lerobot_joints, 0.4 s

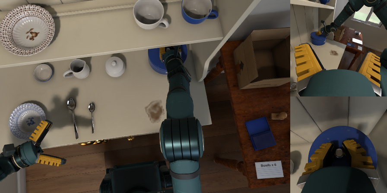R joints -17 58 -38 93 153 25 31, 750 -232 114, 82 2 -57, 2 -100 0, 17. L joints 31 14 2 131 68 76 33, 422 182 312, 29 -95 -7, -95 -30 6, 87. Torso joints 184. Camera 388 -79 1028, 18 -3 -98, -14 -99 0
{"right_j1.pos": -17.2, "right_j2.pos": 58.4, "right_j3.pos": -37.9, "right_j4.pos": 92.7, "right_j5.pos": 153.2, "right_j6.pos": 25.2, "right_j7.pos": 31.2, "right_grip.pos": 20, "left_j1.pos": 30.9, "left_j2.pos": 14.1, "left_j3.pos": 2.1, "left_j4.pos": 131.1, "left_j5.pos": 68.2, "left_j6.pos": 76.3, "left_j7.pos": 32.8, "left_grip.pos": 100, "t1.pos": 184.2}

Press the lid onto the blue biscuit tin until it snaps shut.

{"right_j1.pos": -18.0, "right_j2.pos": 60.9, "right_j3.pos": -39.8, "right_j4.pos": 93.8, "right_j5.pos": 157.0, "right_j6.pos": 29.9, "right_j7.pos": 29.5, "right_grip.pos": 3, "left_j1.pos": 30.9, "left_j2.pos": 14.1, "left_j3.pos": 2.1, "left_j4.pos": 131.1, "left_j5.pos": 68.1, "left_j6.pos": 76.4, "left_j7.pos": 32.8, "left_grip.pos": 100, "t1.pos": 184.3}
